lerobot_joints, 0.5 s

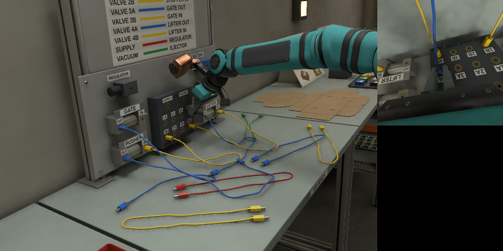R joints -16 16 84 15 42 -24, 913 278 124, 54 34 -77, -53 85 0, 14. Camera -236 702 472, 90 -31 -31, -35 -93 -7
{"j1.pos": -15.5, "j2.pos": 16.0, "j3.pos": 83.8, "j4.pos": 15.4, "j5.pos": 42.4, "j6.pos": -24.4, "grip.pos": 13}

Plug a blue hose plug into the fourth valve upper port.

{"j1.pos": -15.5, "j2.pos": 16.2, "j3.pos": 83.8, "j4.pos": 15.6, "j5.pos": 41.8, "j6.pos": -24.6, "grip.pos": 0}
